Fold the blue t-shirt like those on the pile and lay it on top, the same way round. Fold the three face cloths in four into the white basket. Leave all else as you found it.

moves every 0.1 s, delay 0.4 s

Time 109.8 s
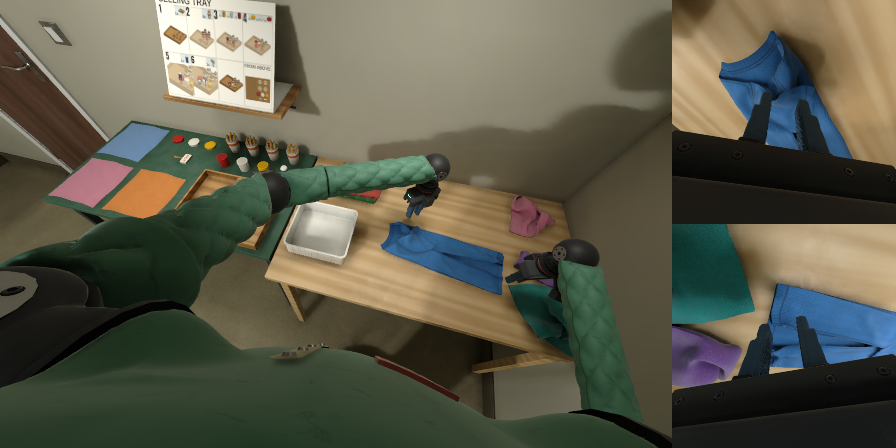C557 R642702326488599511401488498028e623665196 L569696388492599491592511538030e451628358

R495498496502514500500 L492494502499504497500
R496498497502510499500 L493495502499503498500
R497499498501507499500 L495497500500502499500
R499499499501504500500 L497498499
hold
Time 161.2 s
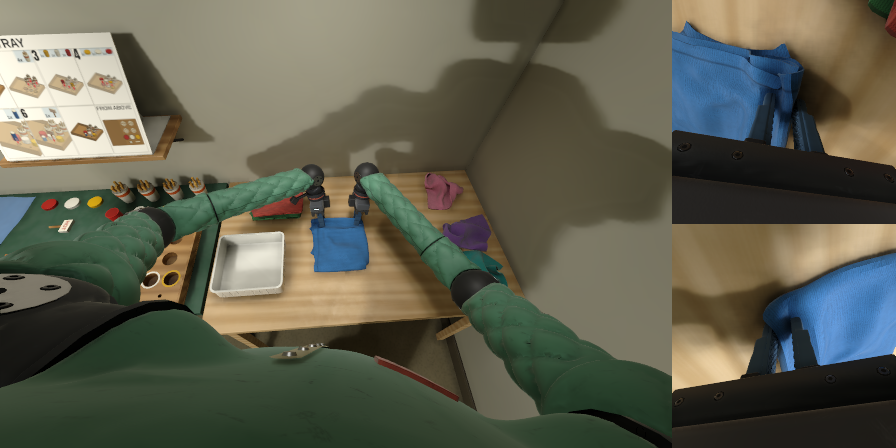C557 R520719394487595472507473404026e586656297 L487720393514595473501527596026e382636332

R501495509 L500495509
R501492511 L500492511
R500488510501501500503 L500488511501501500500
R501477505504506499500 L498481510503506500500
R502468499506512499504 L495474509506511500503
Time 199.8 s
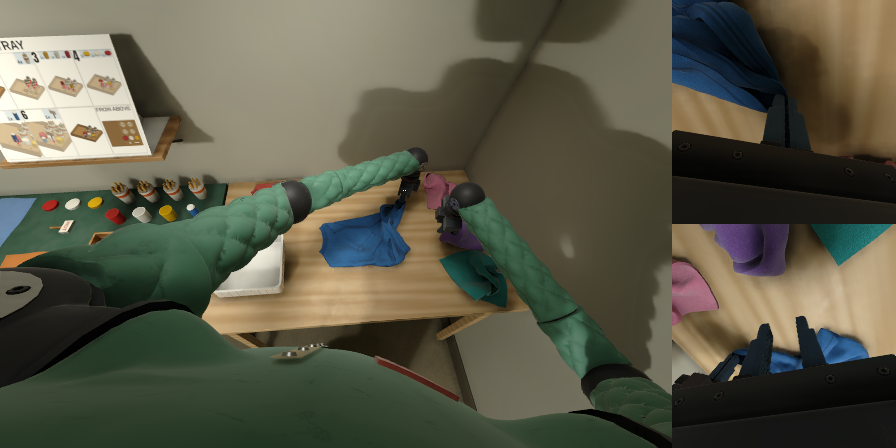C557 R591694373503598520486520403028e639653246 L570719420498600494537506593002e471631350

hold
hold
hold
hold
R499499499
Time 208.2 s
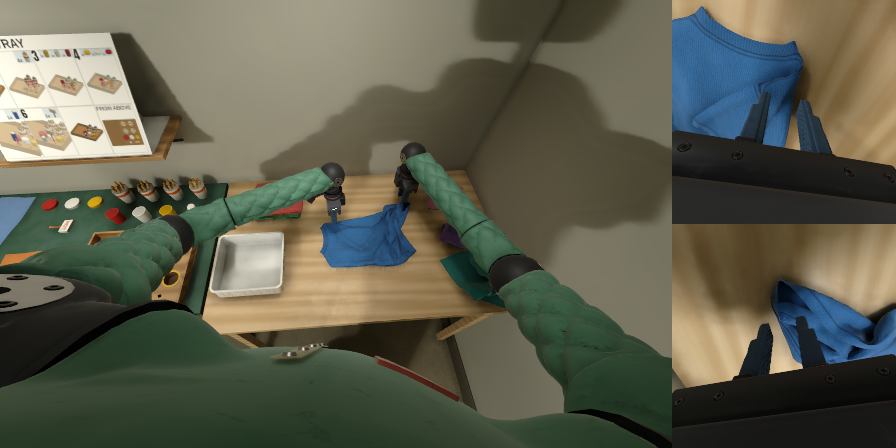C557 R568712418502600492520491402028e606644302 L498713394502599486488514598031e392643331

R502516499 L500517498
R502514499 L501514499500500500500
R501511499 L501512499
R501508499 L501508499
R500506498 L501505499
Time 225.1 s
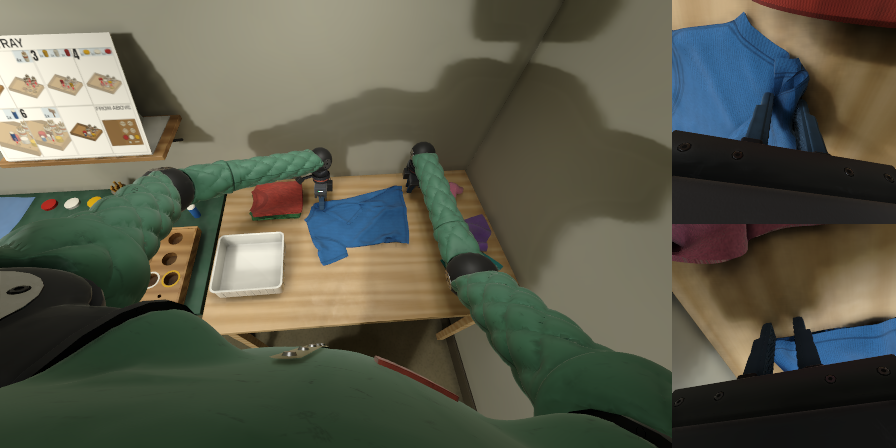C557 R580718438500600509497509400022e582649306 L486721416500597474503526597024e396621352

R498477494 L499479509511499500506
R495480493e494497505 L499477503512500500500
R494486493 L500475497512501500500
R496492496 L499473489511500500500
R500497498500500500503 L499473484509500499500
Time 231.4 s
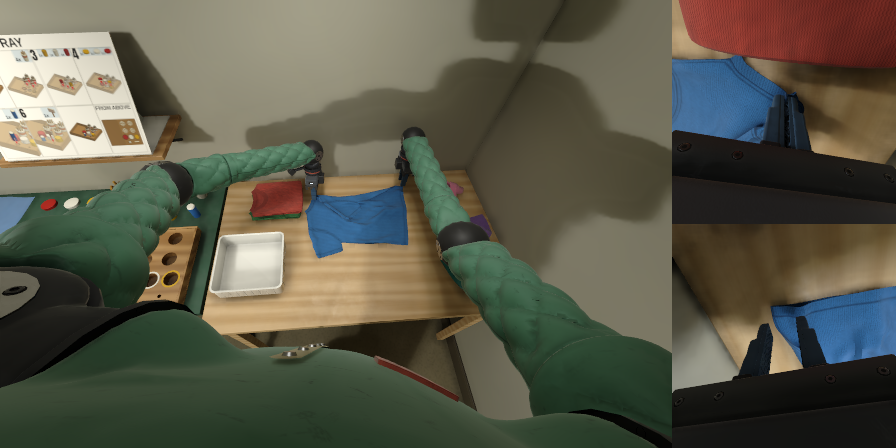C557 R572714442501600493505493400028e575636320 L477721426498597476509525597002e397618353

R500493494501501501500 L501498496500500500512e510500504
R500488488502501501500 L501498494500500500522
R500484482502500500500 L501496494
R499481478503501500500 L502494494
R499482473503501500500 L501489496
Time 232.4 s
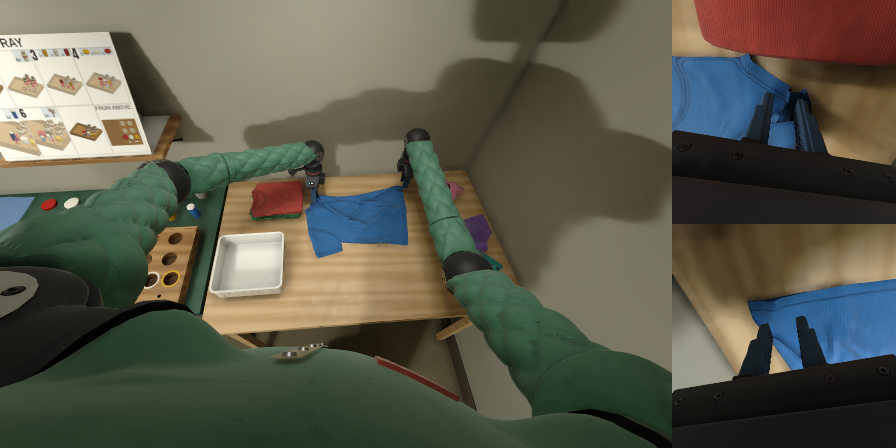C557 R571704430501600499503499400028e581652303 L477717424498597476509524597024e393616353

R498500465502501500500 L506495470506492500500e487502492
R499500466502501500500 L507496464506491501500e487502491
R499501465501502500500 L509497458506491501500
R499501465501502500500e498513475 L511498453506491500500
R499501466501502500500 L510498452506490500500
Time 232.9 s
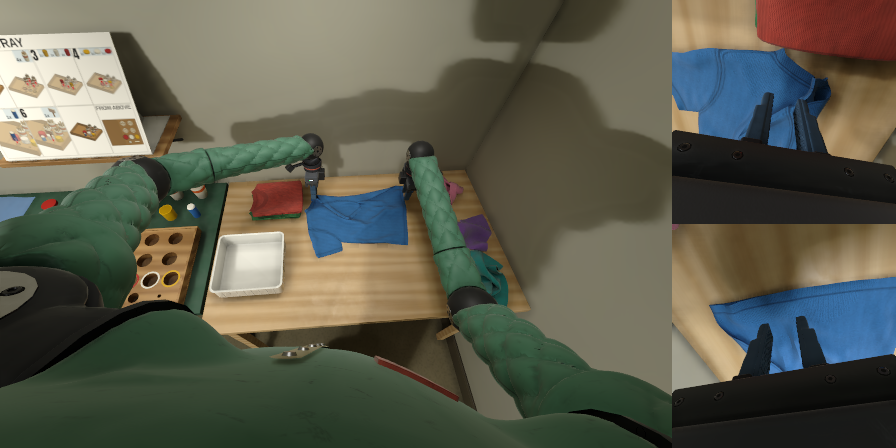C557 R570704412500600503500503400028e584664284 L479705414500598482501518598024e382612350

R498501466501501500500 L510498450506490501500
R498501466501501500500 L510498452506491501500
R499503467501502500500 L510499455506492501500
R499507469501501500500 L508504458505493501500
R499511471501501500500e497508475 L507510462504495501500e501511492
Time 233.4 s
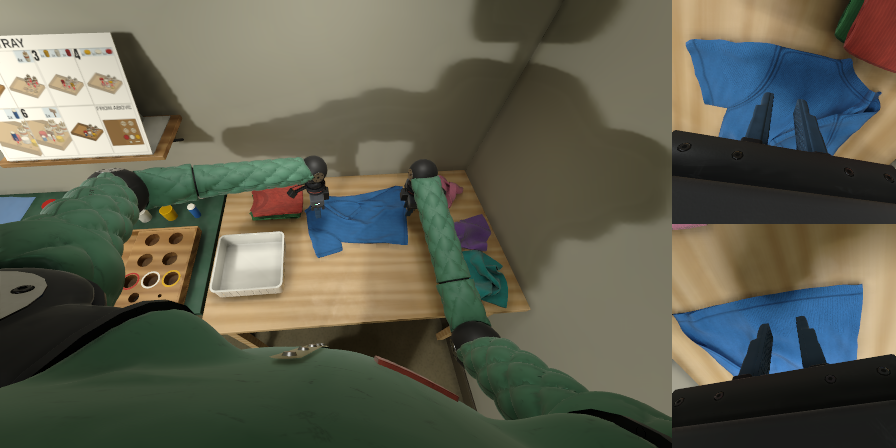C557 R569705394501600506497506400028e585673267 L484705390501600494483506598024e372615343

R498514473 L506516465503496501500
R498514476 L505517471503497501500
R500512481501501500500 L504516476502498501500
R500509486 L504511483502498501500
R501504493 L502506491
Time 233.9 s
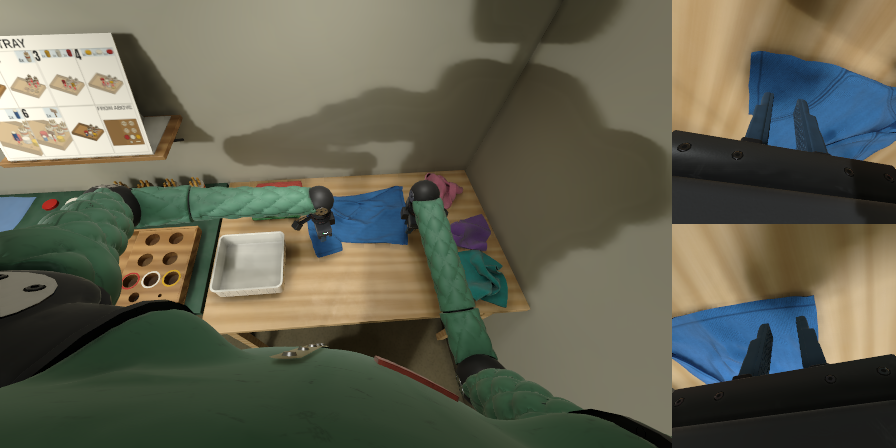C557 R567710378501600508495508400028e585678251 L488709368499600504471496596024e370622337

L501501497
hold
R500499499
R500500498 L500499499
R499505498 L501504499
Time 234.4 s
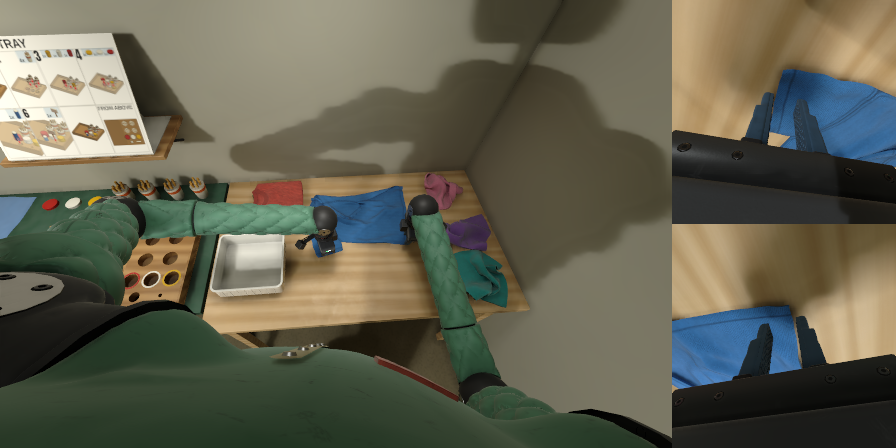C557 R567714373501600509494509401028e585679244 L489715361498600507468493595024e371626334

R498511499 L501511499
R498514499 L501514499
R498515500 L501514499
R498514500 L501514499
R498513499500500501496 L501513499500500500497
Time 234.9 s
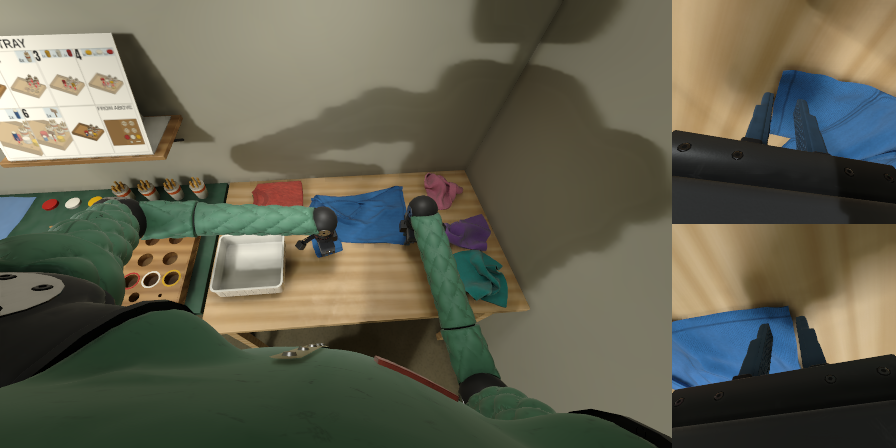C557 R566717373501600509494509401028e585680244 L489717361498600506468493595024e372627334

R499507499e494500505 L501507500
R500501501500500500492
L500502501
R501501503501500500495 L500502502500500500492
L499502503
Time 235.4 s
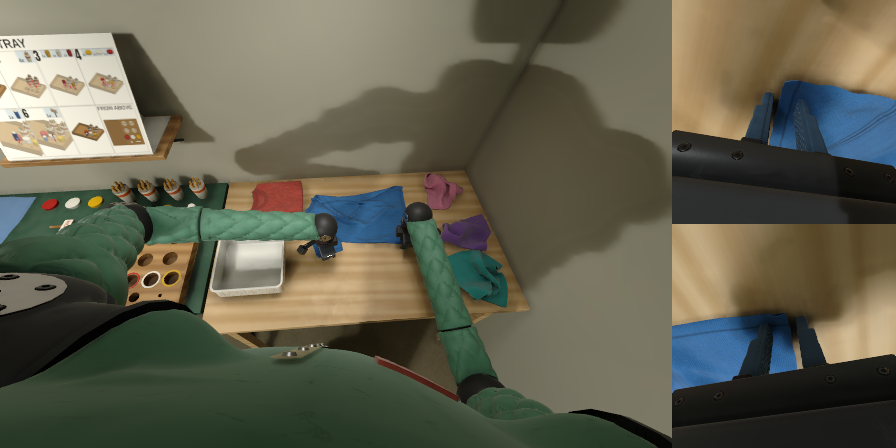C557 R565724373500600508494508401024e584680243 L489724361498600506468494595024e373630333

R501501502500500500496 L499502502500500500495
R501501502 L499502502
R500501501500500500497 L499502501500500500497
R500501501 L499502502
R500501501500500500497 L499502501
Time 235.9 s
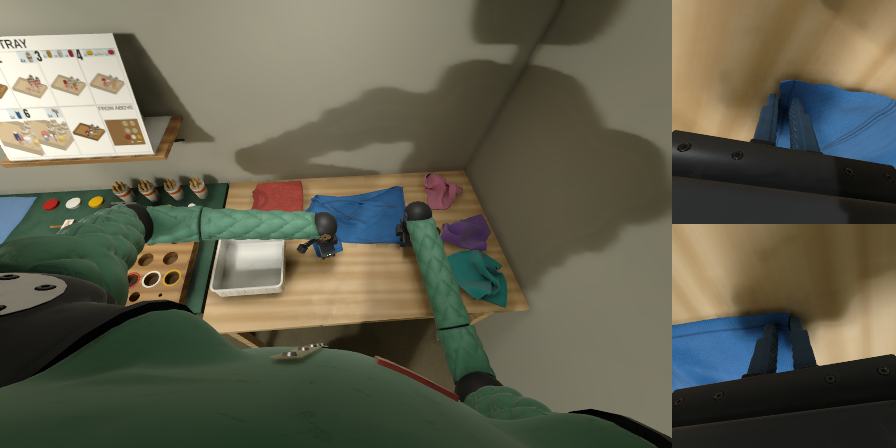C557 R565724375501600509494509401011e583680245 L489724363498600506468493595008e374630334

R500501501
R501501501500500500505
R501501501500500500495
hold
hold
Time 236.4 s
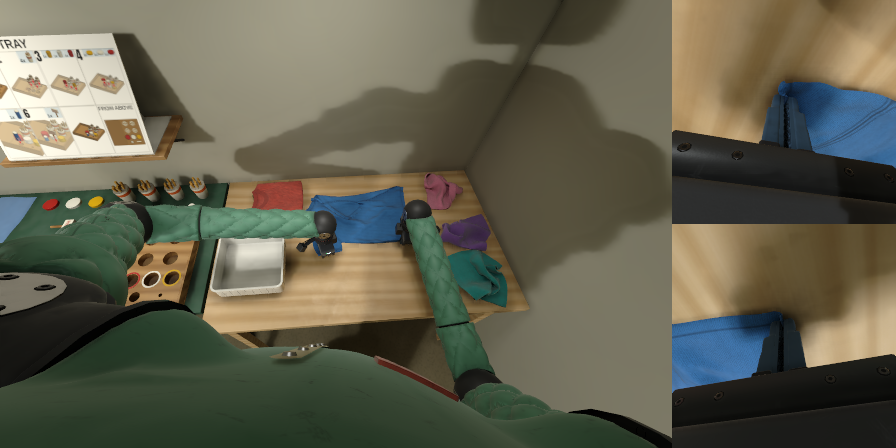C557 R565724376501600509494509401003e583680246 L489724364498600506468493595004e373629334

hold
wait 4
R501499496501500500500 L501499496501500501500
R502496493502499500500 L501496491503499501500
R504493491503499500500 L503492486505499501500
R505491488503499500500 L505490482505498502500e503502500
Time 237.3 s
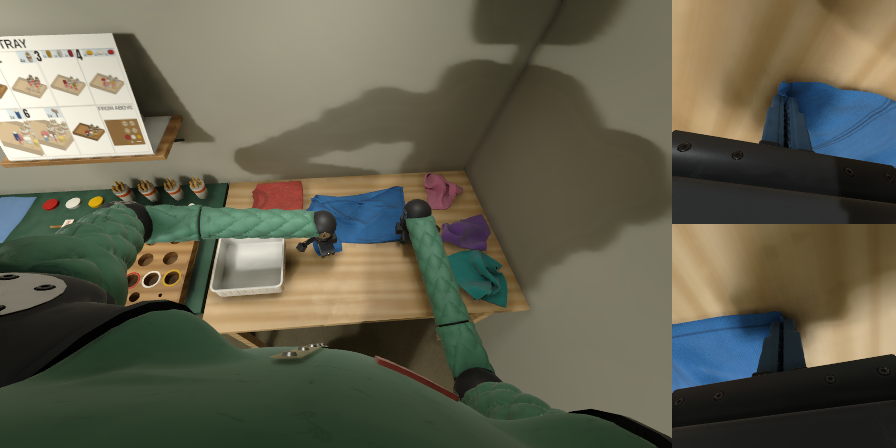C557 R565724376501600509494509401002e583680247 L489724364498600506468493595004e373629334

R505492486504498500500 L506493478505498502500e506505500
R506495486504497500500 L507496477504498502500
R507498485504497500500 L508498476504497502500
R508498486504497501500 L509498476504496502500
R508499485504497501500 L509499476504497502500
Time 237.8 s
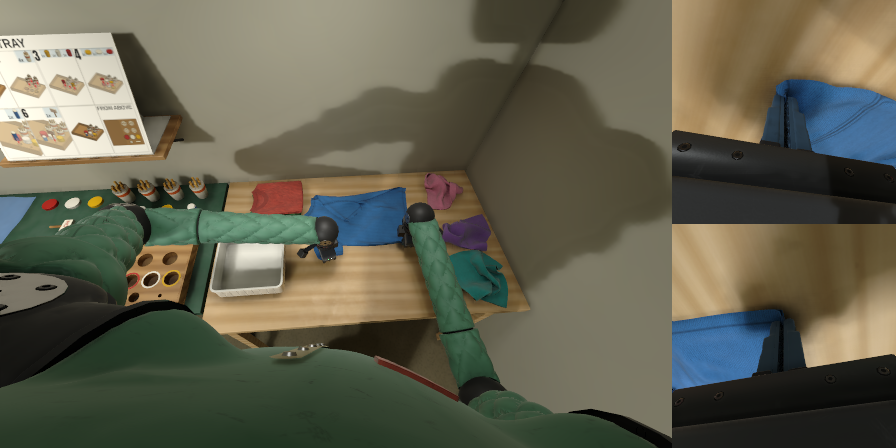C557 R567721372501599513496513401002e586680239 L490721357496599513466486593003e373631332

R508498485505497500500 L510498476504497502500
R508499484505497500500 L510498475504497502500
R508499484504497500500e507499481 L510499475504497501500
R508499484504497500500e506498482 L511500475503497501500
R509499484504497500500 L510499476503497502500
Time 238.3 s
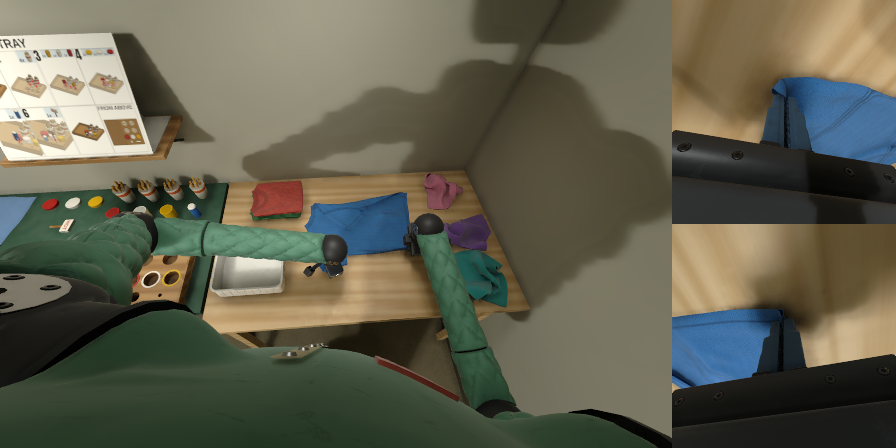C557 R570720364500598521501521402002e592680227 L494721344491598520462478590003e378637329

R508500484504497500500 L511499477503497502500
R508500485503497500500 L511500476503497502500e516513496
R508500485503497501500 L511500476503497502500e516513496
R508500485504498501500 L511500477503497501500e517513495
R508501484504498500500 L511501477503497501500
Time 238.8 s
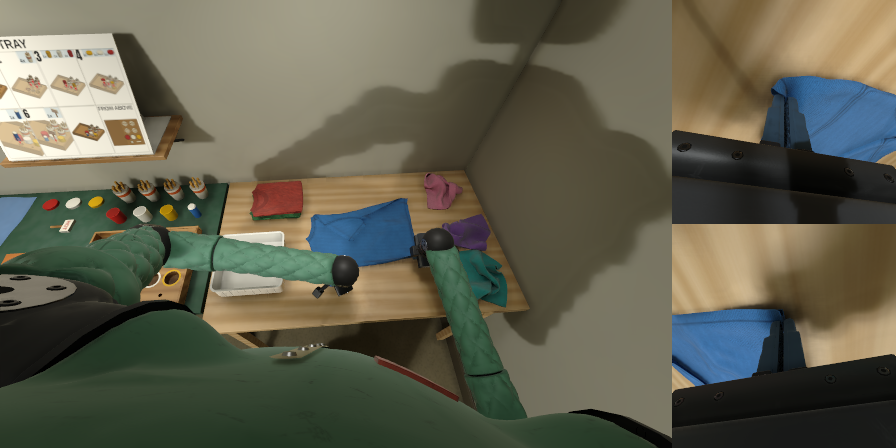C557 R575720356498596529507529404002e596679215 L499721332487596526457471586003e384645325

R507501485503497500500 L511501476502497502500
R506503486502497500500 L509502478502497502500
R506503489502498500500 L508503482
R504503491502499500500 L506504485501499500500
R502502494 L504502490501499500500
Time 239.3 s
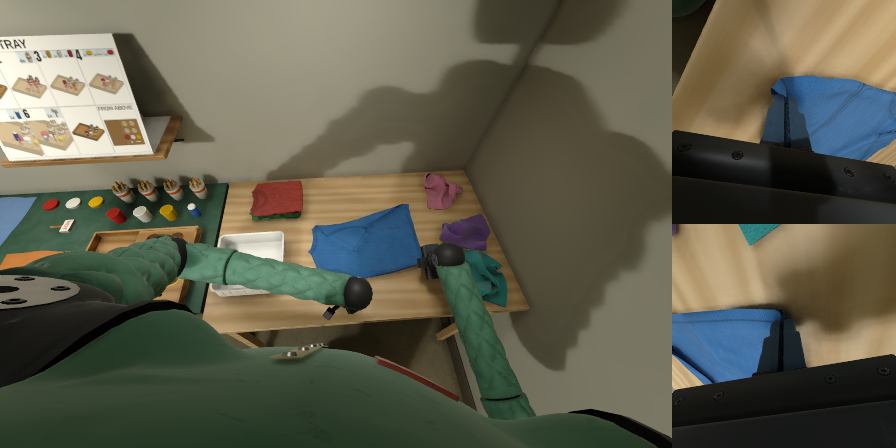C557 R579721348496594534511535407002e602676204 L505721319483594530453466581003e393653321

R501501497501499500500 L501501495
R500500498
R499499499500500500500
R499499499
hold
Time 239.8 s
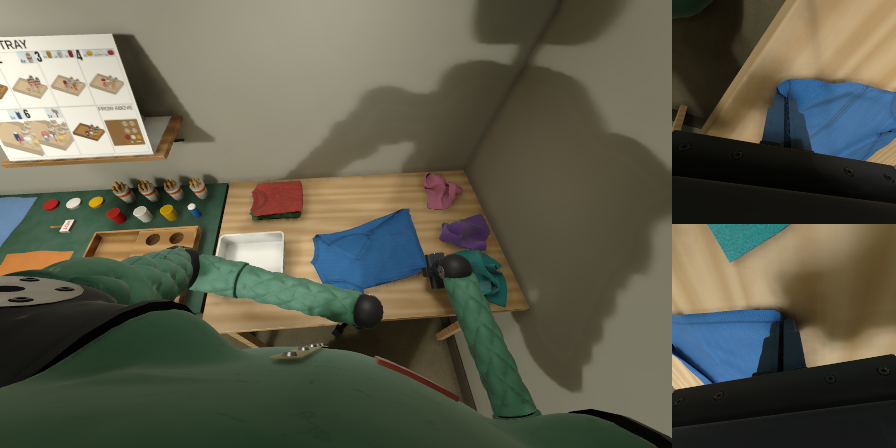C557 R581723344495593537514537408002e604675199 L509723312481593532451463579003e397657318

hold
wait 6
R498498502500500500511e495502506 L498498501500500500510
R498497504500500500522 L497497503500500500521
R498496505 L496497504
R499497504 L497499503
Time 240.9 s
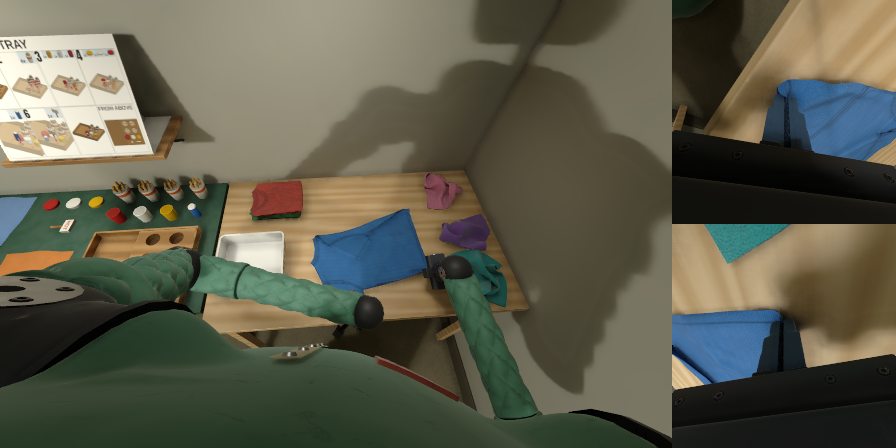C557 R581723344495593537514538408002e604675198 L509723312481593532451463579003e397657318

R500499499 L499499501
R500499496 L502498496
R500498492 L504497493
R501496489 L505496491
R501493487 L506494489
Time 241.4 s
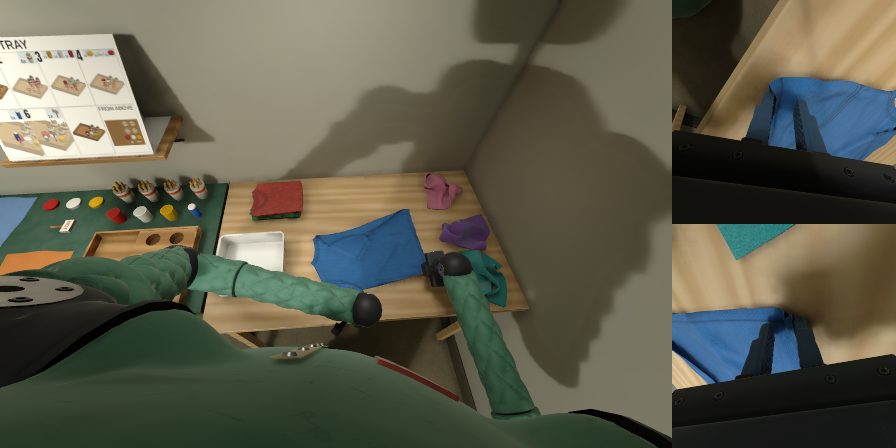C557 R581722345495593537514537408024e603675200 L508723313481593531451463579024e396656319

R501489488499500500500 L506490489
R500475493495500499500e504501509 L504479493497497498500e502499503
R500464498491500498503e505503524 L503470498494494496500
R499468503490500498500 L502472501493493495500
R498479507491500499500 L503480502493494495500
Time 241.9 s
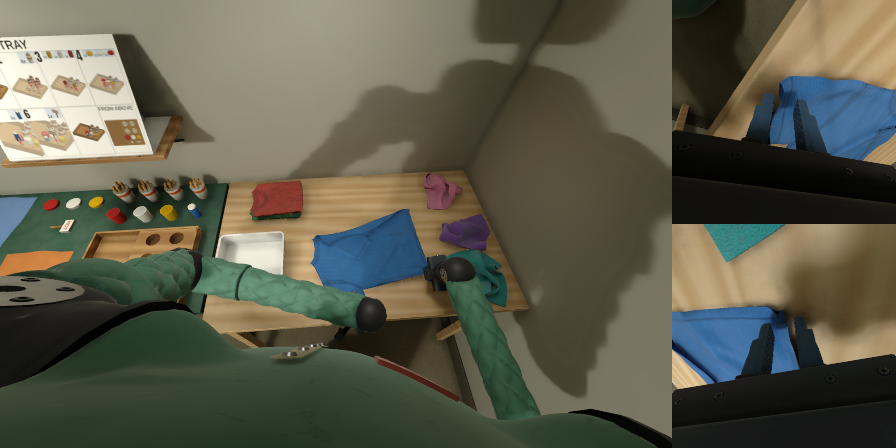C557 R581720340495593537514537408024e605674196 L511720309481593532451463579024e399658317

R497486517492501499500 L504486506494494495500
R495489527493501499500 L506490512496493496500
R494491536494500499500e491504554 L507493520497493497500
R495492543494500499500e489503559 L509494527497494497500
R494494548494501499500e488500563 L509495532496494496500
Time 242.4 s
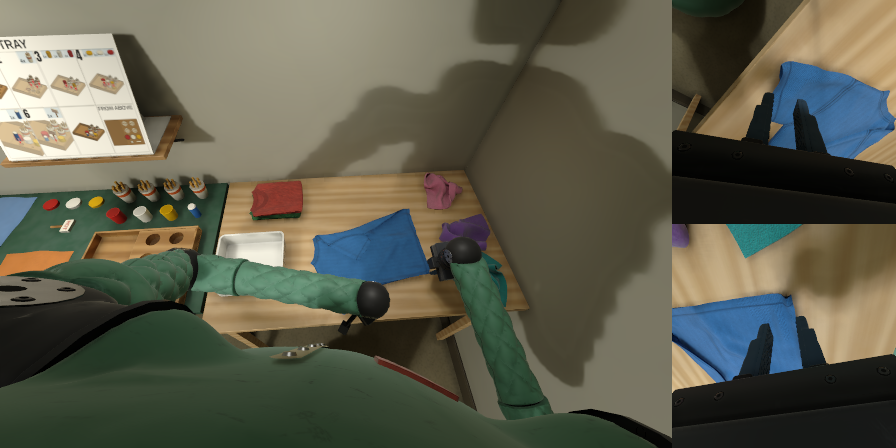C557 R581706343497598521514522403027e607675210 L513707310486597518440477576024e396657317

R494495549494501499500e489497563 L508496535496493496500
R494495546495500499500e489494559 L508496535497493496500
R494496541495500499500 L507496534497494496500
R494498539495501499500 L506497532497494496500
R495500537496501500500 L504498529498494497500
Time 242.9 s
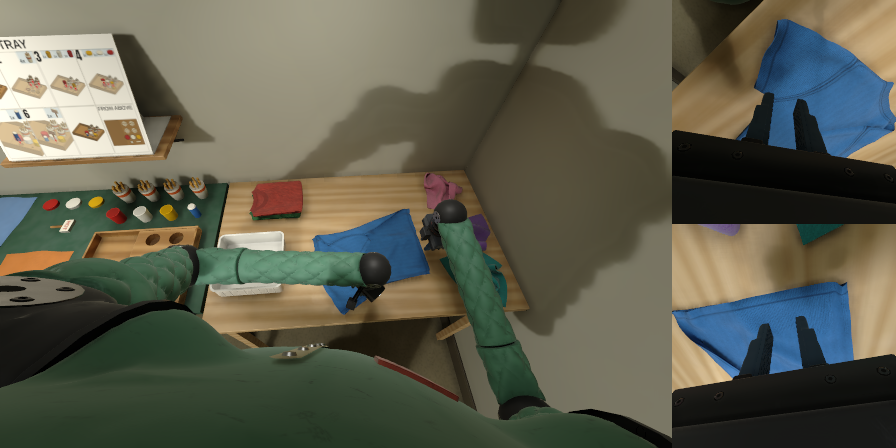C557 R579704367499600509513509401027e602676240 L518705325491599509429487569024e398656320

R495503536497501500500 L503501528498494498500
R495505536497500499503 L502504527498494498500e504496508
R496507535496500499500 L501507526499495497500
R496508535496501499500e483484543 L501508527499495497500
R496509533497501499500 L501509525499495498500
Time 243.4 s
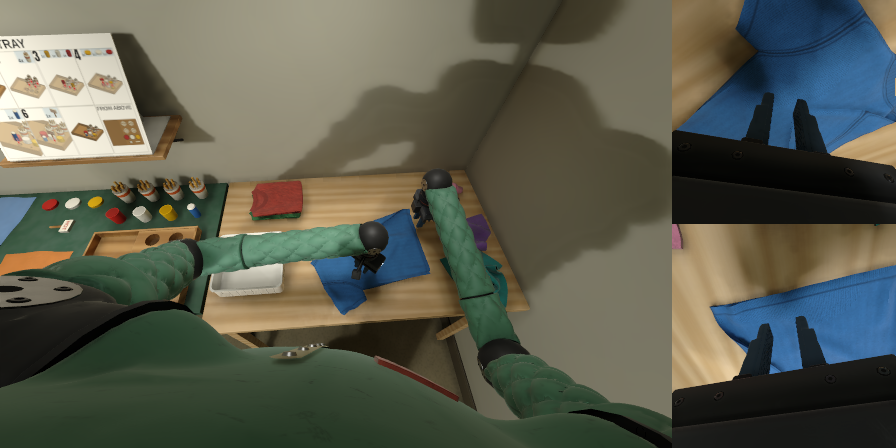C557 R576704389500600500512500401027e597670266 L521705342496600503421495561024e399654322

R496509528498500500500 L500509521500495499500
R497507522498500500500 L500507516500496499500
R498505515 L500505512500497499500
R499502507
R500499501 L500499500
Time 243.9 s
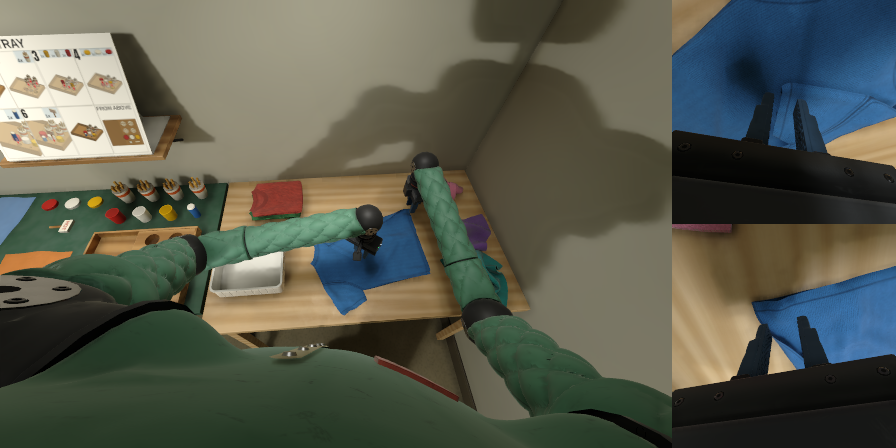C557 R574710407501600493512493401030e590663285 L522710356499600500415499553024e400653323

hold
hold
hold
hold
R501499499
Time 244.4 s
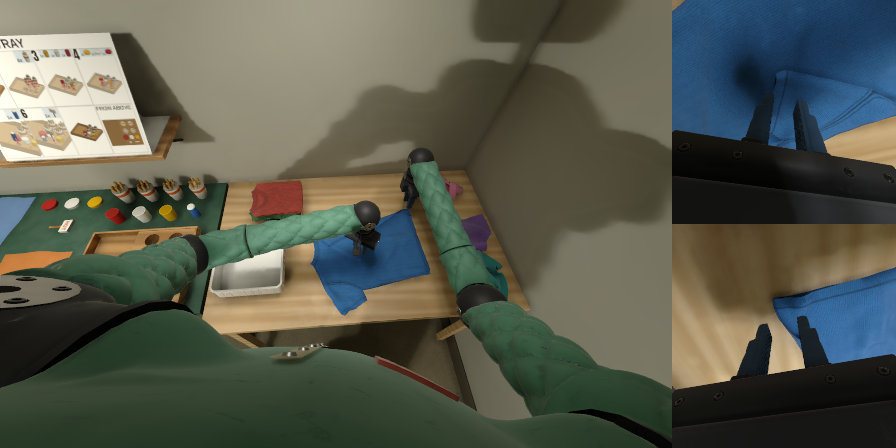C557 R573711412501600492512491401030e588660290 L521711359500600500414500550024e400653323

hold
R501498499
R501498499
L500499499
hold
L501501499
L502505498500499500500
L502510498500498501500
L503513498501497502500
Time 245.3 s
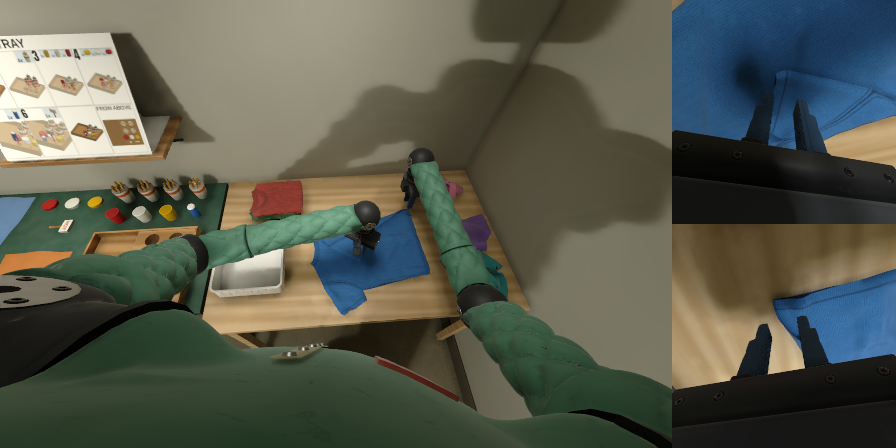C557 R573712412501600492512492401030e588660290 L521712359500600500414500550024e400653324

L503516497501497502500
L503516497501497501500
L503514497501498501500
L502510498501498501500
L501505499
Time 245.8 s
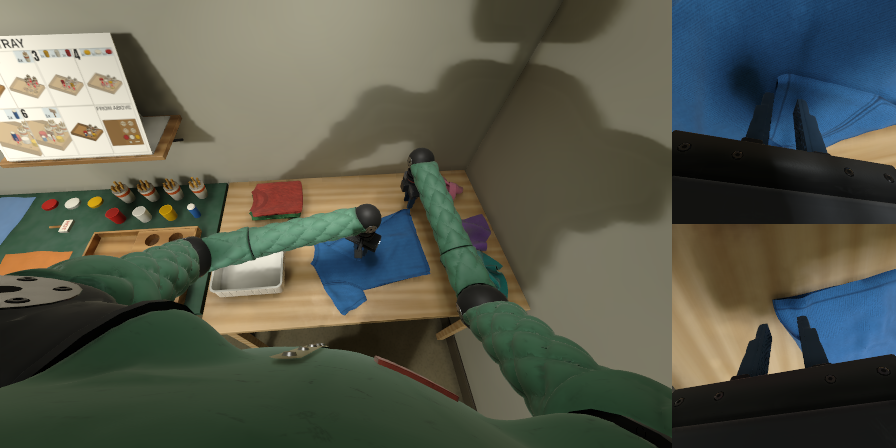C557 R573712412501600492512492401030e588660290 L522717359498600500412498548024e403655322

L501501499
L500499499500500500496
L499499500
L498499500500500500490
L498499500500500500496
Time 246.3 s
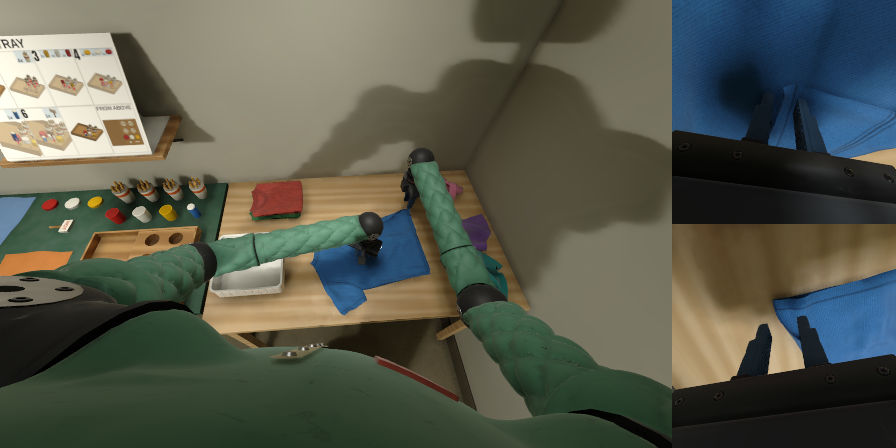C557 R573712412501600492512492401030e588660290 L523723358497600501410497544024e405657320

L498499500500500500497
L498499500
L498499500
L498499500501500500494
L498499500501500500496
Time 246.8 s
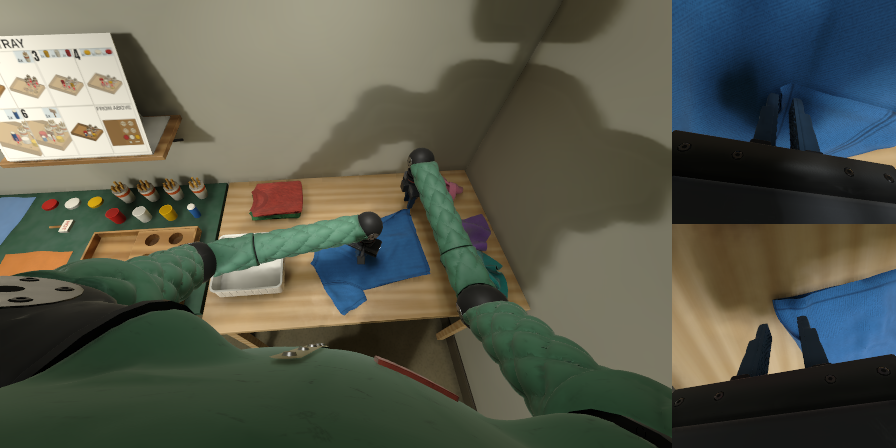C557 R573712412501600492512492401030e588660290 L523723358497600501410497544015e404657320

L498499500
L499499500500500500495
hold
hold
hold
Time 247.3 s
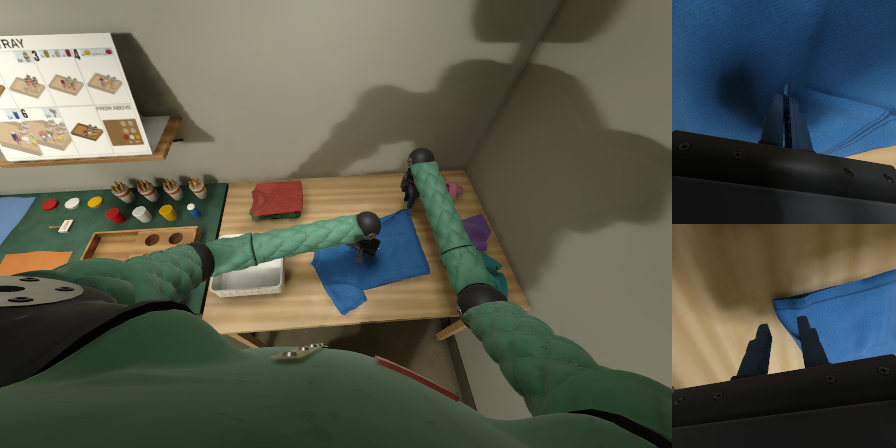C557 R573712412501600492512492401030e588660290 L521723359497600502410496544005e403657320

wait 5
L500495499500503500500
L500491500499506500500
L499487502499508500500e500490513
L498483503499510500500
L497481506498512500500
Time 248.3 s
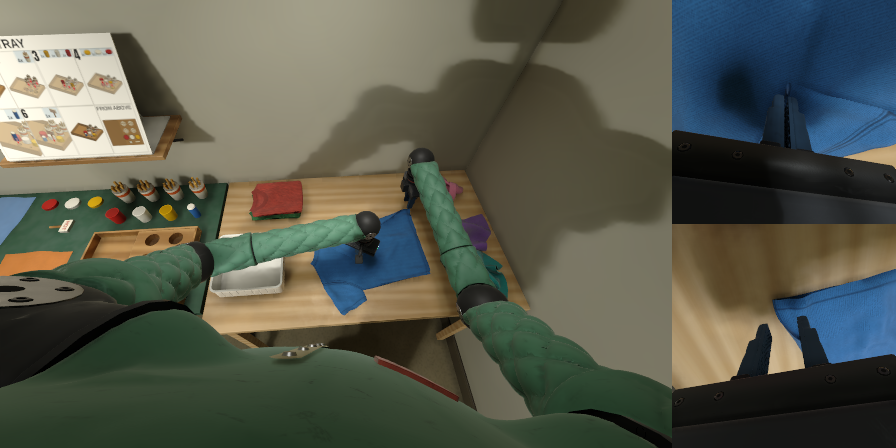C557 R573712412501600492512492401030e588660290 L521722359497600502411496546003e403656321

L496481509498513499500
L494481512498513499500
L493481515499513500500
L492483517499513500500
L491484520498514499500
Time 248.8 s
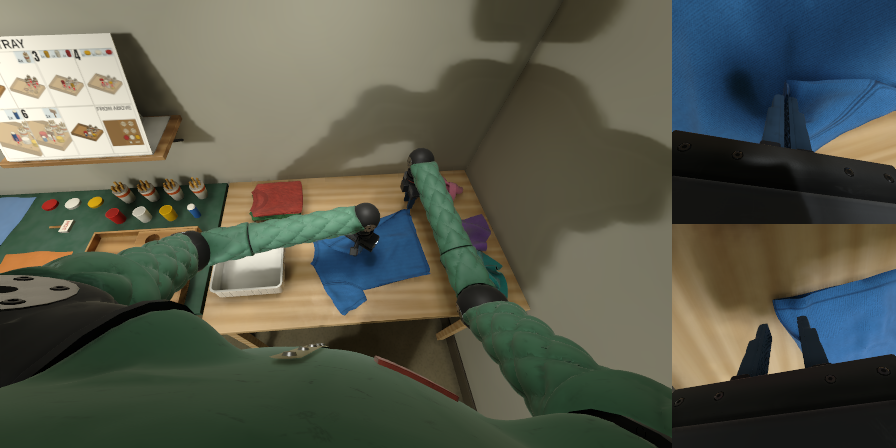C557 R573712412501600492512492401030e588660290 L520714362498600500422498563003e400651327

L491486522498514499500
L490486524498513500500
L489489524499513500500
L488490527499514499500
L488492528499513499500
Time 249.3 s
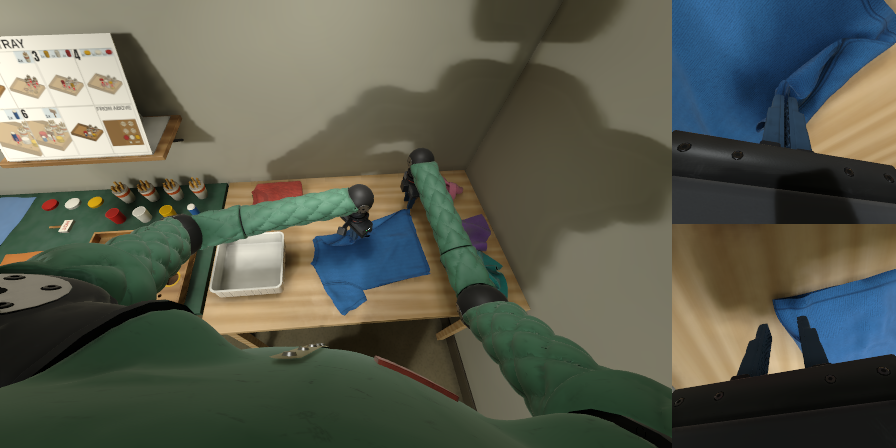C557 R573712412501600492512492401030e588660290 L515706373499600497441502581003e396642335

L488494529499513500500
L488496528499513500500
L487498529498513500500
L487500528498513499500
L488501528499514499500
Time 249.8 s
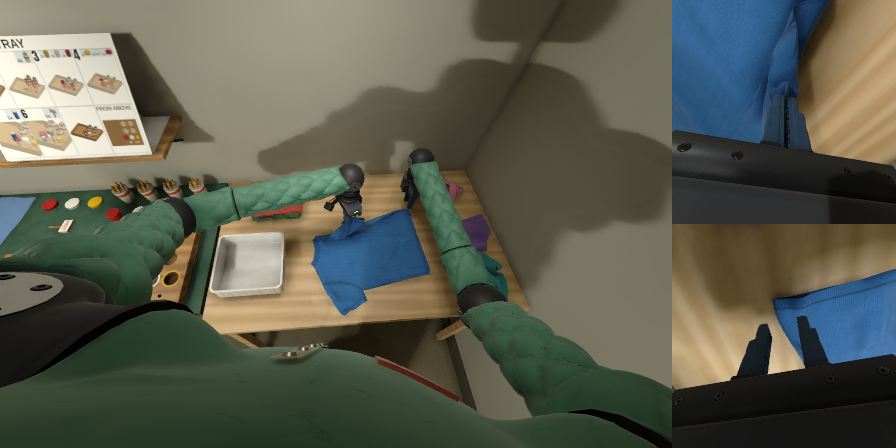C557 R573712412501600492512492401030e589660290 L509702388498600495463504593003e394634341

L489504527499513500500
L489505526499513500500
L489507524499513499500
L490508524499513499500
L491510522499513500500e515494511
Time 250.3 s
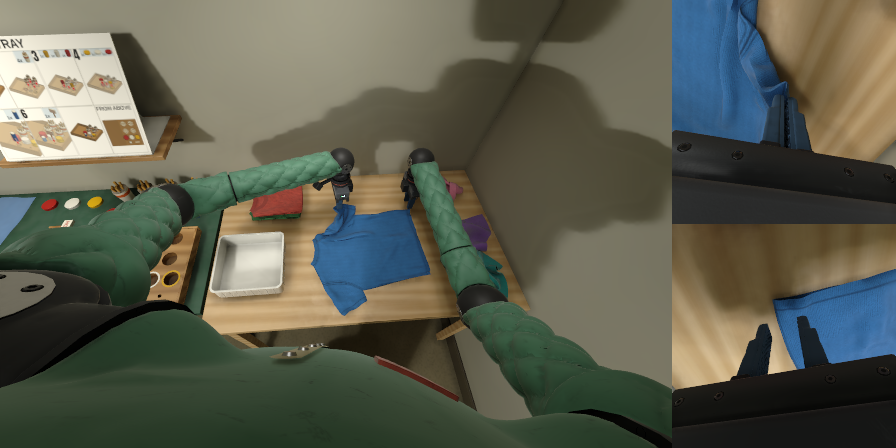C557 R573712411501600492512492401030e589660289 L502703405498600492488508599003e395628346

L491512519499513500500
L492513518499514499500
L494513514499513499500
L495514511499513500500
L496515509499513500500
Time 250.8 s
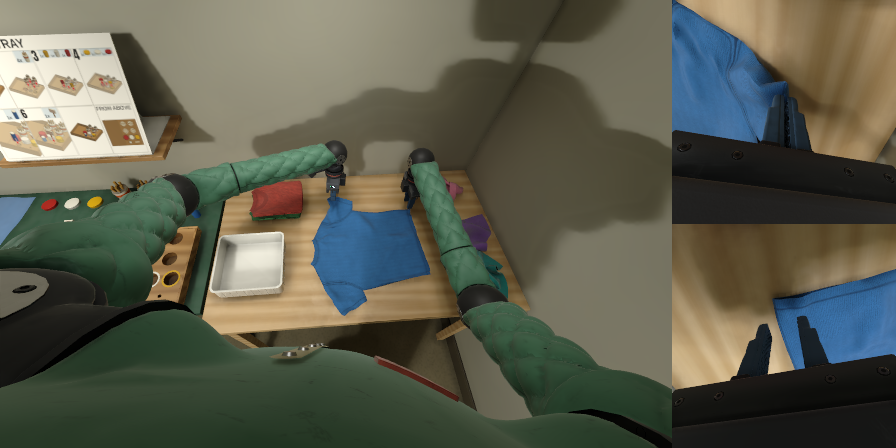C557 R573712411501600492512492401030e589660289 L496709418496599489513511599003e398624351

L497515507499512500500
L499513504499511499500
L500509501500508499500
L500506500500506500500
L500502499
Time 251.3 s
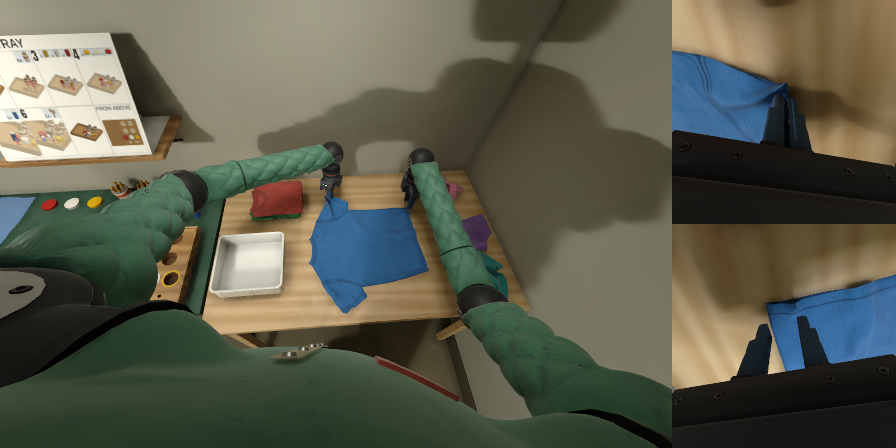C557 R573712411501600492512492401030e589660289 L493718424495599487537514592003e404625352

hold
hold
hold
hold
R499503502
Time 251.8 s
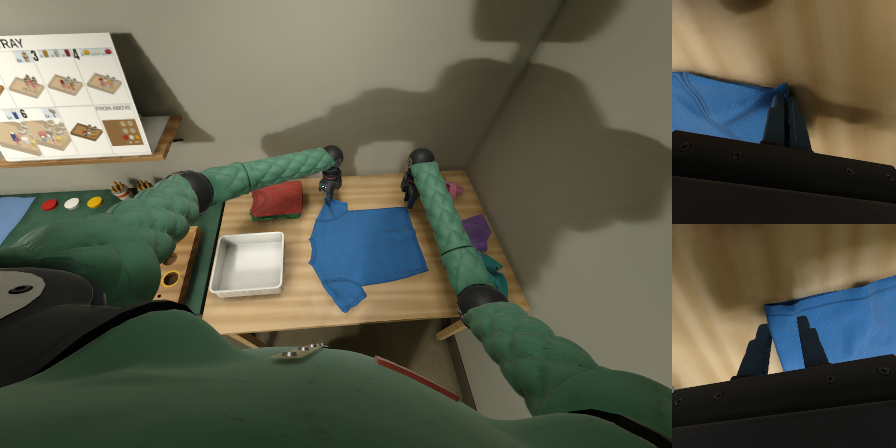C557 R573712411501600492512492401030e589660289 L493722425494599487545514588003e405625353

R498507505500500500497
R498512506
R499515506
R499517504
R500516501
R500514498
R500509498500500500494
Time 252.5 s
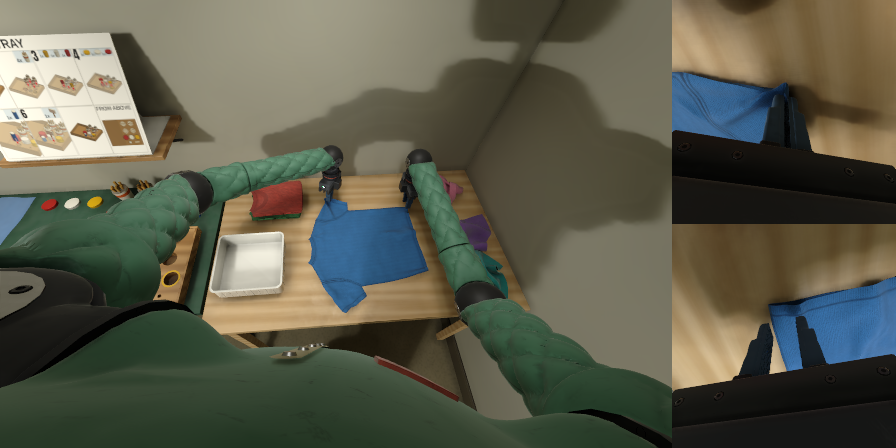C557 R572717414501600491512491401027e587659292 L493722425494599487545514588003e405625353

R500504498
R501501497500500500491
R501501496
R501501496500500500494 L501499499
R501501495
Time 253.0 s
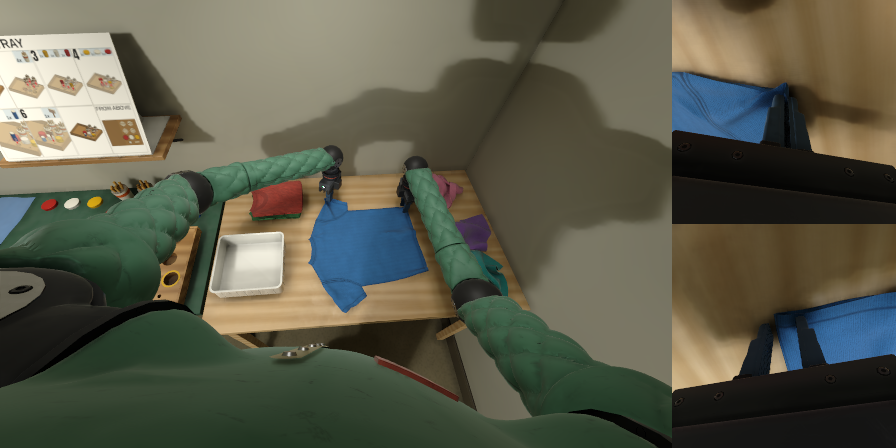C557 R572724415501600491512491401027e586659293 L493722425494599487545514588003e405625353

R501501495500500500497
R501501495
R501501496500500500497
R501501496
R501501496500500500504
